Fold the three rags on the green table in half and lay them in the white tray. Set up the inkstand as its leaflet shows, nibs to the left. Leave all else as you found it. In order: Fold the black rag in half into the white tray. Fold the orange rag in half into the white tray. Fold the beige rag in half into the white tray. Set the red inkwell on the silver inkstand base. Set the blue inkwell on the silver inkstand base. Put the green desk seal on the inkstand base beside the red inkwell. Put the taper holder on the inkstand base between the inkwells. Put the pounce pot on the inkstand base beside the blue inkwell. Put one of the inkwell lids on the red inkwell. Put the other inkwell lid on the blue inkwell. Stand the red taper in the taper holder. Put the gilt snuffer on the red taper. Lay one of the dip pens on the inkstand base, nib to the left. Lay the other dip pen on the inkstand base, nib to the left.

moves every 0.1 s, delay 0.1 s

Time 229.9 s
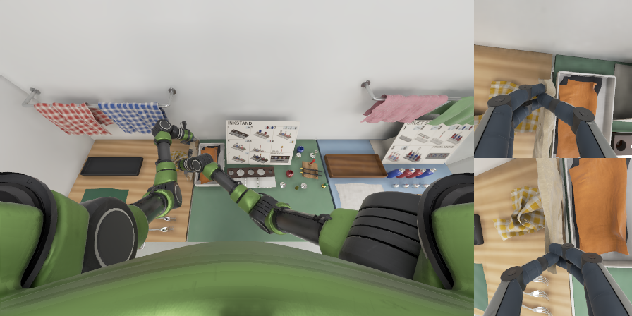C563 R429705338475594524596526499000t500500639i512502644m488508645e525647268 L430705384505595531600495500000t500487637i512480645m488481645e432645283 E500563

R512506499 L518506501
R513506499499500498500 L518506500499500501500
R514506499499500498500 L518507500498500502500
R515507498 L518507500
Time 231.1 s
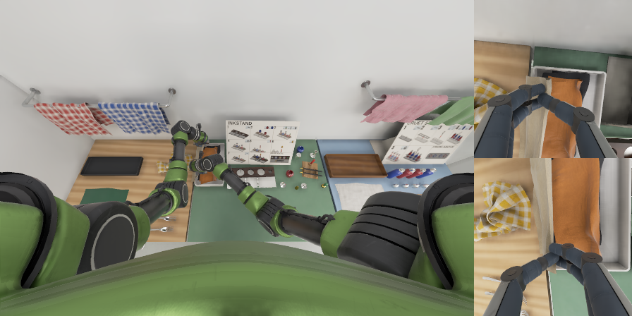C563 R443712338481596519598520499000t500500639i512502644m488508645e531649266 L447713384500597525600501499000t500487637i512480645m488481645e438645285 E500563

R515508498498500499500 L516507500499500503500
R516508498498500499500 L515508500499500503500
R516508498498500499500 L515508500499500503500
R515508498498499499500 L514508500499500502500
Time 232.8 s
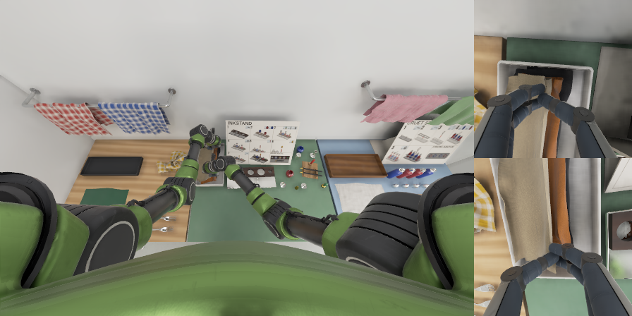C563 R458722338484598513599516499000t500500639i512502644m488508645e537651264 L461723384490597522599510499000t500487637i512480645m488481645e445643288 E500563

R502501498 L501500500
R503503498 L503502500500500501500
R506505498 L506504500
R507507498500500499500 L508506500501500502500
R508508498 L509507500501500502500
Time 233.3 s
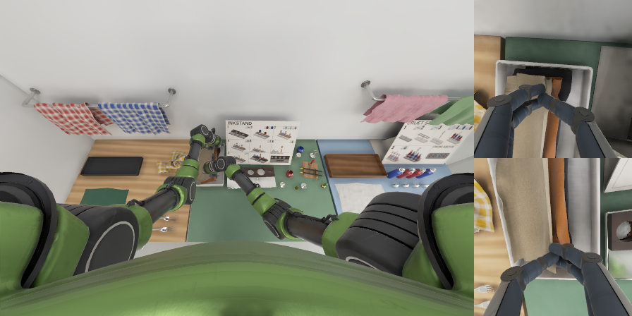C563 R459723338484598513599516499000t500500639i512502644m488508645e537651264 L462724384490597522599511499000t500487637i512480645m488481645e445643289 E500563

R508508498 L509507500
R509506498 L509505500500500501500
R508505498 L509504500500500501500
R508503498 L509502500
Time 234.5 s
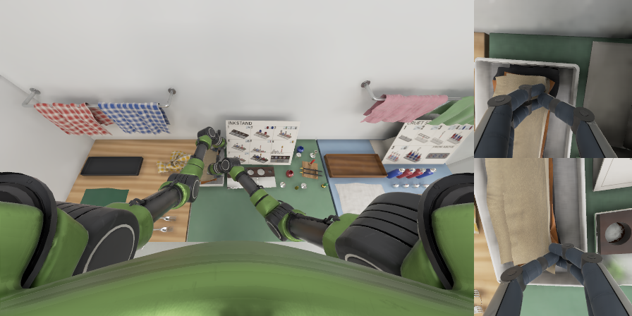C563 R464727337485598513599515499000t500500639i512502644m488508645e539651262 L468728384487597522599513499000t500487637i512480645m488481645e448642291 E500563

hold
Rt500513492i500488493m500484492 Lt500493495i500515495m500514495
Rt500500499i500500499m500495497 L500498500t500508503i500508498m500507498
Rt500483505i500515502m500509501 Lt500525507i500500501m500499501
Rt500475506i500519503m500515502 Lt500536508i500495501m500495501
Rt500474506i500519503m500516502 Lt500531506i500493502m500494502
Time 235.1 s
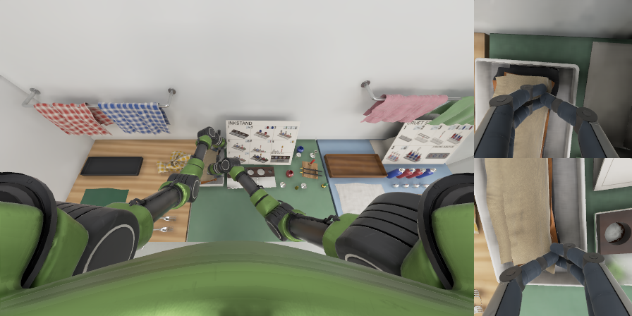C563 R464727337485598513599515499000t500497640i512506644m488510645e539651262 L468728384487597522599513499000t500496640i512483645m488482645e448642291 E500563

R501499500t500487502i500511501m500509501 Lt500517502
Rt500497500
Rt500501500i500501500
hold
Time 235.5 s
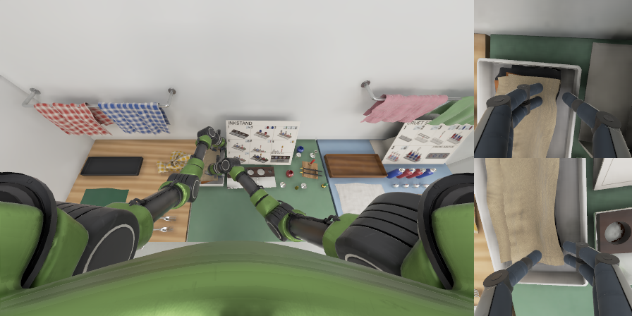C563 R465727337485598513599515499032t500474645i512524646m488524647e539651262 L468728384487597522599513499030t500524645i512476647m488477647e448642291 E500563

Lt500503501
hold
hold
Lt500503501
hold
R501499499
hold
Lt500504501
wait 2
R501496499 L501496499t500504500
R501492499500500499500 L501492499500500499500
R500487499 L500486499
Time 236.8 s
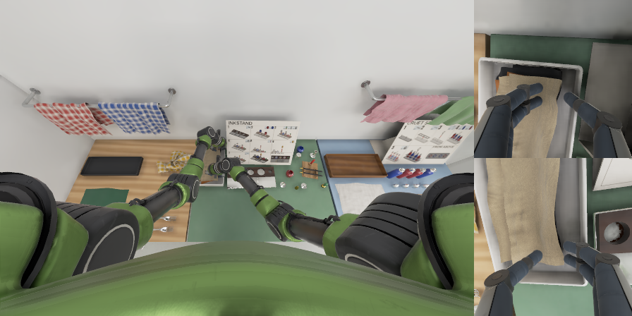C563 R465726337485598513599515499032t500475646i512524647m488524647e540651262 L468727384487597522599513499033t500526646i512476647m488477647e448642291 E500563

R500483498 L499482499500500498500t500500499
R499480499500500499500 L498480499500500498500t500498500
R500479498500500498500 L498479499500500497500t500497500
R500479497 L497479497500500497500
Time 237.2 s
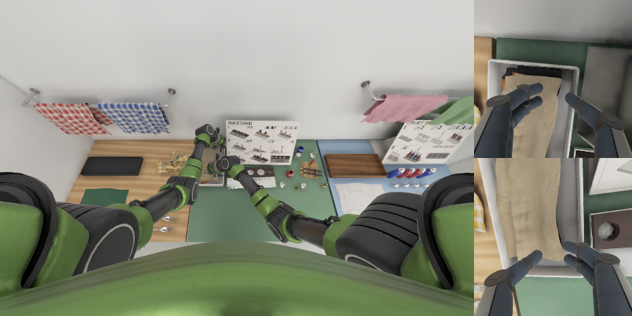C563 R465721337486598513599514499032t500475646i512524647m488524647e540652261 L468722384490597522599511499033t500527645i512476647m488477647e447643289 E500563

R503480494500500498500 L497479493500500497500
R507480488 L496479485500500497500
R511480481 L496478478500500497500
R514479477500500499500 L495478473500500497500
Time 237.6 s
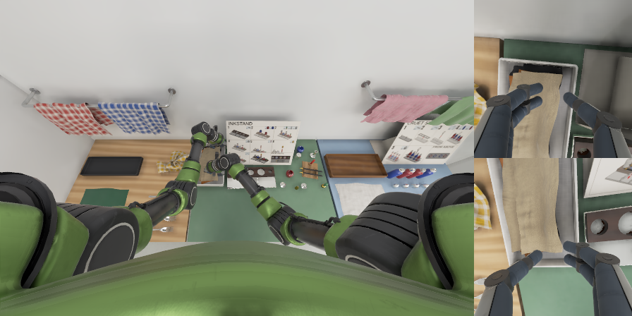C563 R466714335488598513599512499032t500475646i512524647m488524647e541652259 L467715381493597522600507499031t500525645i512476647m488477647e446645285 E500563

R515480475 L495479471500500497500
R515480475 L495480472500500497500
R514481476500500499500 L495481473500500497500
R512484480 L496483477500500497500
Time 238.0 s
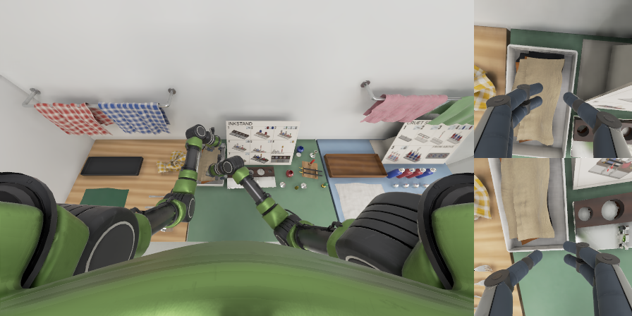C563 R471707327489598513599511499032t500475646i512524647m488524647e547654252 L465708372497597522600503499031t500525645i512476647m488477647e444649275 E500563

R510487484 L497487482
L498492488500500498500
R503496495 L499496494
hold
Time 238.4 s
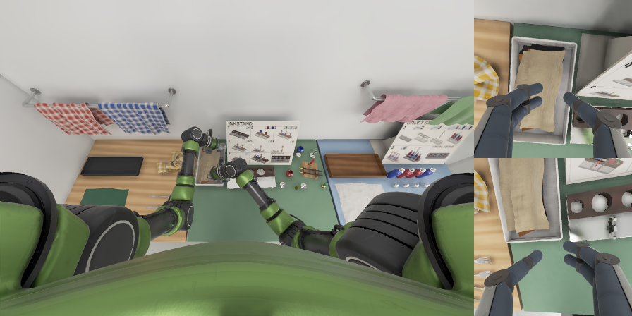C563 R474703322490599513599511499032t500475646i512524647m488524647e550654247 L464703367500597522600500499031t500525645i512476647m488477647e443651268 E500563

hold
hold
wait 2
L501499498
hold
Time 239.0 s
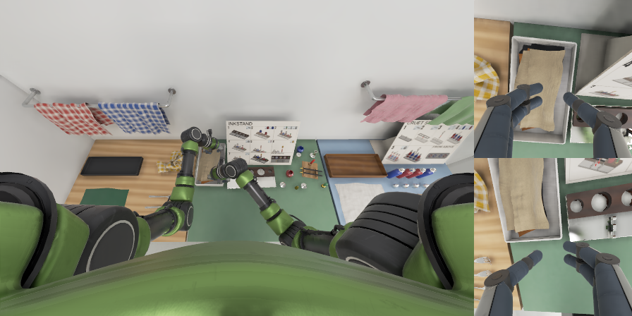C563 R474703322490599513599511499032t500475646i512524647m488524647e551654247 L464703366500598522600500499031t500525645i512476647m488477647e443651268 E500563

hold
L501499499
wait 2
R508498499499500499500t500492500i500508500m500508500 L498499496500498499500t500508500i500492500m500492500
R516497498498500498500t500483500i500516500m500516500 L494499492501495497500t500517500i500484500m500483500
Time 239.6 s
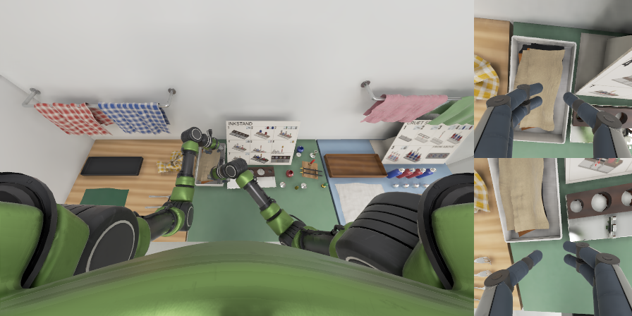C563 R474703322490599513599510499032t500475646i512524647m488524647e551654247 L464703366500598522600500499032t500525645i512476647m488476647e443651268 E500563

R528496497497500497500t500479500i500521500m500521500 L489499486501491494500t500523500i500477500m500476500
R536496496496499496500 L485499481502489491500t500526500i500474500m500474500
R542495496495499496500 L482499479502487490500t500526500i500473500m500473500
R544494495494499495500 L482500478502487490500t500527499i500473499m500474499
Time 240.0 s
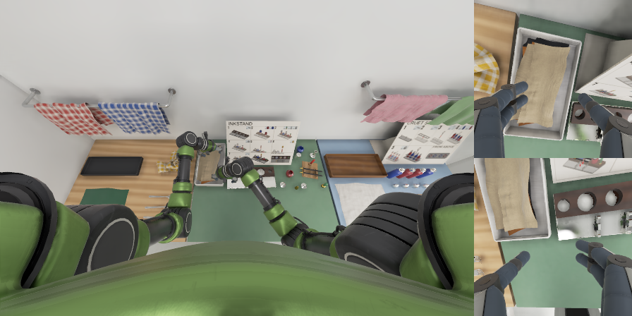C563 R483702321493599509600507499073t500454646i512544647m488544647e552654244 L460703362505597523599492509086t500552646i512449648m488449648e442653262 E500563

R544494496494500495500 L482500478502486490500t500518499m500485499
R543494497495500495500 L482500478502487490500i500490499m500490499
R542496498495500496500 L484501479502487489500t500503500
R540497500 L488501481502487489500
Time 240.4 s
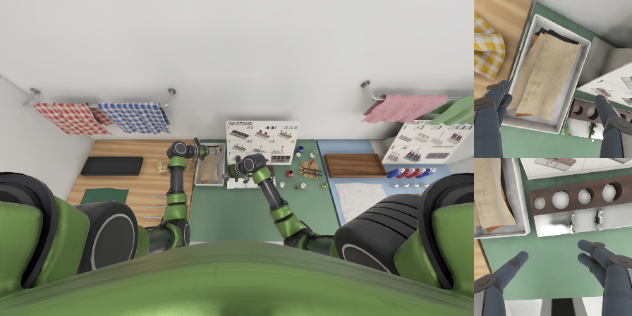C563 R498700320498600503600502499076t500453646i512546647m488546647e554654241 L454703355513595527595480524126t500575645i512426646m488427647e442654251 E500563

R537498503498500498500 L493502484502486489500
R534499505 L497503486502486490500
R532500507 L499503488502486490500
R531501507 L499504488502487490500
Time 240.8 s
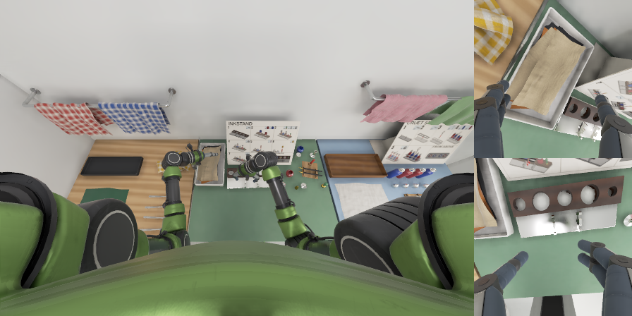C563 R511700321500600500600500499076t500453646i512546647m488546647e554654239 L452704350521592532586467539126t500575645i512426647m488426647e443654242 E500563

R532501508 L499504488502487490500
R532501508 L499504488502487490500
R532501508 L500503487502486490500
R531501507 L500503487502486489500
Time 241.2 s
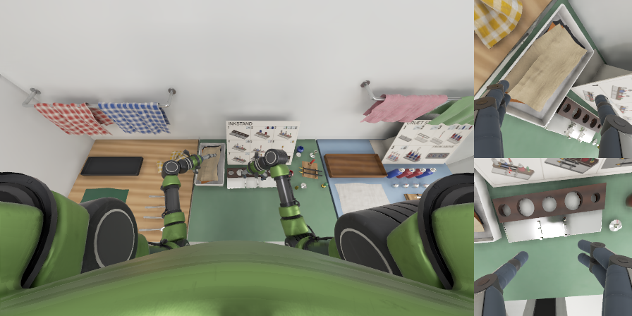C563 R522700324500600500600500499076t500453646i512546647m488546647e554654239 L451705346526589537575457550126t500575645i512426647m488426647e445653234 E500563

R531500507 L500503487502486489500
R531500507 L500504488502487490500
R527500507 L500503489501489492500
R521500505 L500502492501492494500
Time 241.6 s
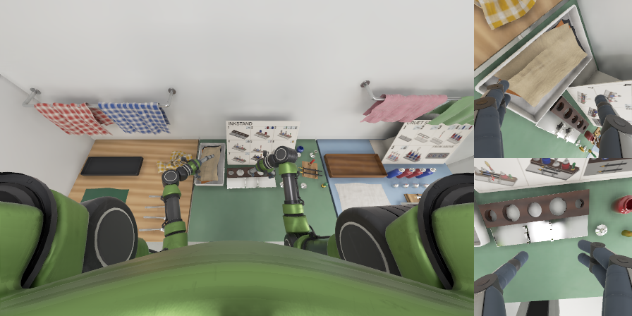C563 R532700327500600500600500499076t500453646i512546647m488546647e553654241 L451707343531584544560447560126t500575645i512426647m488426647e448652227 E500563

R512500502 L500501495501495496500
hold
L500500498
hold
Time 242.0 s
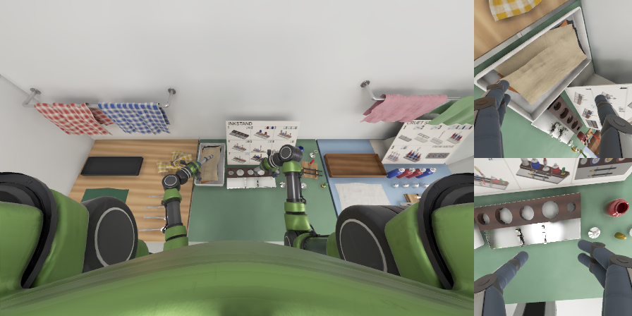C563 R536701328500600500600500499076t500453646i512546647m488546647e552654242 L451707341532583546553444563126t500575645i512426647m488426647e449651224 E500563

hold
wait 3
L499499499 B500499500
L497499499 B500497500
L495499498 B501496500
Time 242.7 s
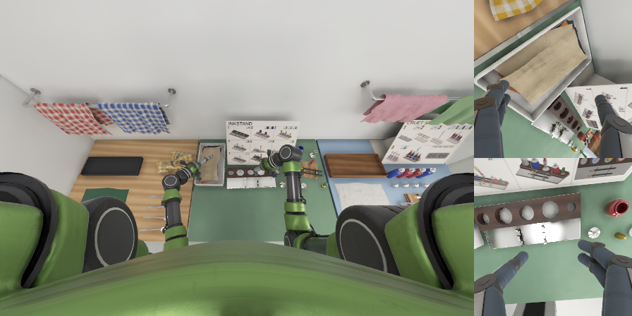C563 R536701328500600500600500499076t500453646i512546647m488546647e553654242 L451707341532583546553444563126t500575645i512426647m488426647e449651224 E500563

L494499498 B501495500
L493500498 B501493500
L491500498 B501491500
L490499497 B502491500
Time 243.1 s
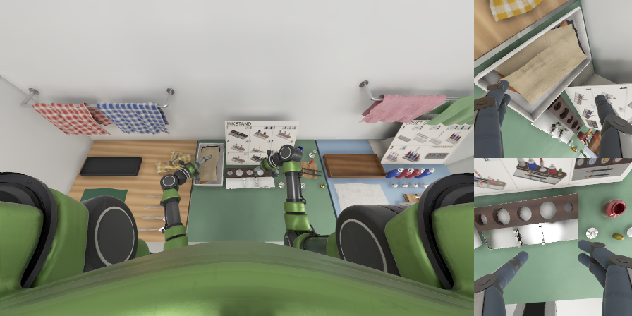C563 R536701328500600500600500499076t500453646i512546647m488546647e553654242 L449707341532583546553444563126t500575645i512426647m488426647e450651224 E500563

L489499497 B502490500
L487499497 B502489500
L485500497 B502487500
L484499497 B502486500
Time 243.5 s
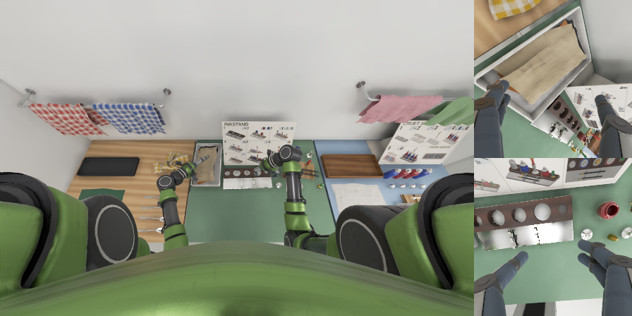C563 R536701328500600500600500499076t500453646i512546647m488546647e553654242 L446707340532583546553444563126t500575645i512426647m488426647e451652225 E500563

L483499497 B502485500
L483499496 B502485500
L482500496 B502485500
L481500496 B502484500
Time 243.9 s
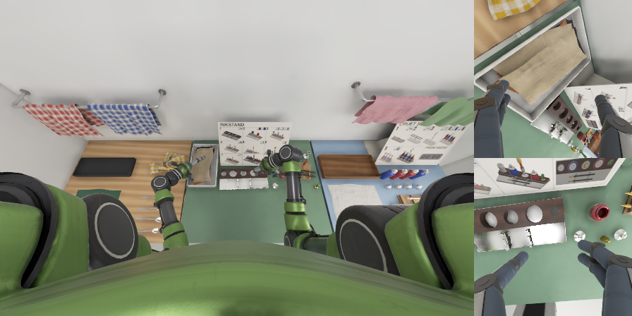C563 R536701328500600500600500499076t500453646i512546647m488546647e552654242 L440707339532583546553444563126t500575645i512426647m488426647e451652228 E500563

L479499496 B503483499
L479499496 B503483499
L479499496 B503483500
L479500496 B503482500
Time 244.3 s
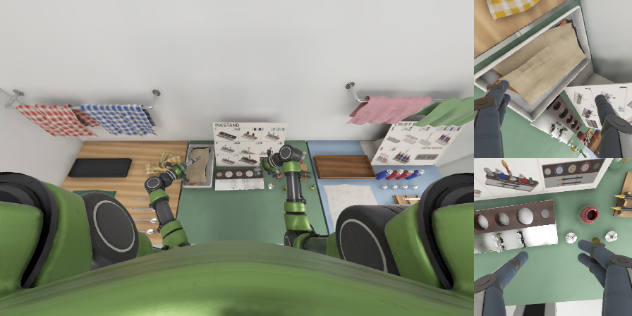C563 R536701328500600500600500499076t500453646i512546647m488546647e553654242 L433707338532583546553444563126t500575645i512426647m488426647e452653231 E500563

L479500495 B503482500
L479499495 B502483500
L479499496 B502483500
L479499496 B503483500
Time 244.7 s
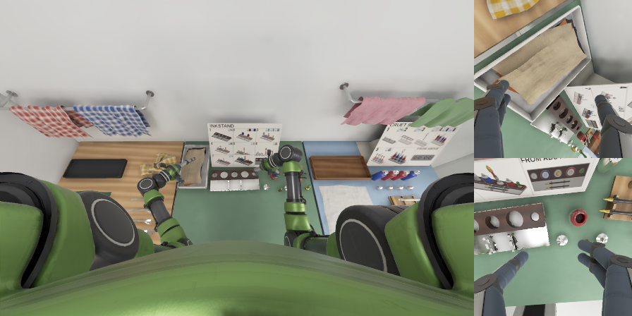C563 R536701328500600500600500499076t500453646i512546647m488546647e552654242 L425707337532583546553444563126t500575645i512426647m488426647e451653234 E500563

L480500496 B503483500
L481500497 B502484500
L482500496 B502485500
L483499496 B502486500
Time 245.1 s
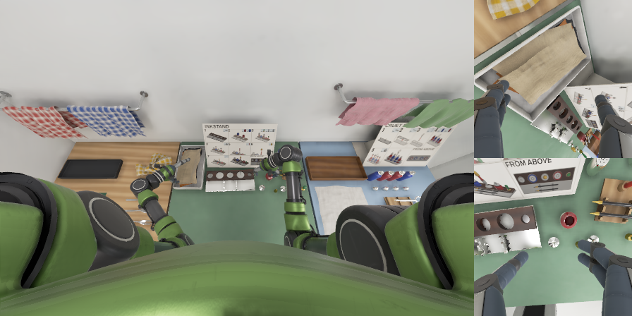C563 R536701328500600500600500499076t500453646i512546647m488546647e553654242 L418707336532583546553444563126t500575645i512426647m488426647e449654238 E500563

L483499496 B502487500
L484499497 B502487500
L485500497 B502488500
L487500497 B502489500
